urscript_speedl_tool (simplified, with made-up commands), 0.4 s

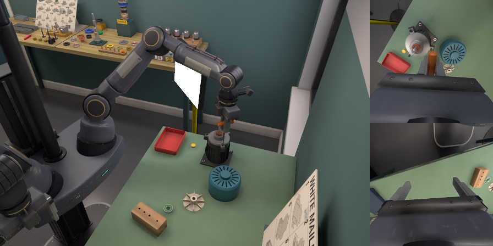R -380 668 381, 0 100 0, 52 0 85, 110. L 155 707 845, 0 100 0, 32 0 -95, 16. Camera 1751, 0 63 78, 100 0 0

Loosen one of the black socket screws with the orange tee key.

right: speedl(in_tool([0.000, 0.000, 0.000, 0.00, 0.00, 0.00]), a=5)
right: rq_move(0)
left: speedl(in_tool([-0.001, 0.000, 0.018, 0.00, 0.00, 0.37]), a=5)
left: rq_move(255)
